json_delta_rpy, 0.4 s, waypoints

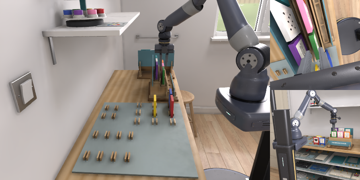R 375 -373 223, 0 1 -100, -99 13 0, 20. Base. Camera 595 812 581, -3 -91 -40, -100 5 -2

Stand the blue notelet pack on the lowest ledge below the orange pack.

{"arm": {"position": {"x": -5.8, "y": 46.7, "z": 8.5}, "rotation": {"roll": 0.2, "pitch": 0.0, "yaw": 0.0}, "grip": 0.24}, "base": {"forward": -0.1, "left": 0.0, "turn_left": 0.0}}
